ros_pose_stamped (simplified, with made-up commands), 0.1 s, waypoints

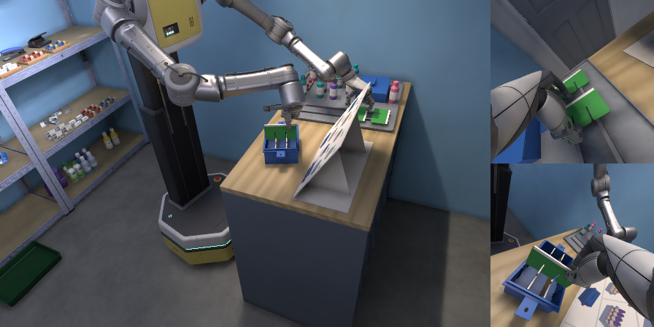R 600 59 973, -7 10 -99, -58 81 13, 0, tips 18 45 134, 18 57 136, 7 48 68, -11 47 60. L 680 475 860, 0 1 -100, -96 -29 0, 37, tips 13 -14 128, 16 -88 129, 7 -47 80, -11 -43 71. Base. Camera 1274 -843 1700, -57 54 -62, 75 66 -11
right_pose: {position: {x: 0.5995, y: 0.0585, z: 0.9726}, orientation: {x: 0.304, y: -0.950, z: -0.060, w: 0.020}}
right_gripper: {position: 0.0000}
right_thumb: {thumb_x: 0.0177, thumb_y: 0.0449, thumb_z: 0.1336}
right_index: {index_x: 0.0179, index_y: 0.0572, index_z: 0.1356}
right_middle: {middle_x: 0.0070, middle_y: 0.0483, middle_z: 0.0680}
right_ring: {ring_x: -0.0106, ring_y: 0.0467, ring_z: 0.0604}
left_pose: {position: {x: 0.6799, y: 0.4751, z: 0.8603}, orientation: {x: -0.804, y: 0.595, z: 0.002, w: 0.003}}
left_gripper: {position: 0.0375}
left_thumb: {thumb_x: 0.0131, thumb_y: -0.0138, thumb_z: 0.1276}
left_index: {index_x: 0.0161, index_y: -0.0879, index_z: 0.1287}
left_middle: {middle_x: 0.0068, middle_y: -0.0470, middle_z: 0.0802}
left_ring: {ring_x: -0.0106, ring_y: -0.0435, ring_z: 0.0714}
base: {forward: 0.0000, left: 0.0000, turn_left: 0.000}

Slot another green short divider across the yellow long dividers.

right_pose: {position: {x: 0.6010, y: 0.0599, z: 0.9686}, orientation: {x: 0.314, y: -0.948, z: -0.056, w: 0.025}}
right_thumb: {thumb_x: 0.0197, thumb_y: 0.0749, thumb_z: 0.1194}
right_index: {index_x: 0.0248, index_y: 0.0242, index_z: 0.1174}
right_middle: {middle_x: 0.0070, middle_y: 0.0480, middle_z: 0.0678}
right_ring: {ring_x: -0.0106, ring_y: 0.0468, ring_z: 0.0604}
left_pose: {position: {x: 0.6813, y: 0.4736, z: 0.8503}, orientation: {x: -0.804, y: 0.595, z: 0.002, w: 0.003}}
left_gripper: {position: 0.0377}
left_thumb: {thumb_x: 0.0136, thumb_y: -0.0151, thumb_z: 0.1276}
left_index: {index_x: 0.0169, index_y: -0.0878, index_z: 0.1288}
left_middle: {middle_x: 0.0068, middle_y: -0.0470, middle_z: 0.0803}
left_ring: {ring_x: -0.0106, ring_y: -0.0432, ring_z: 0.0707}
base: {forward: 0.0000, left: -0.0004, turn_left: 0.001}
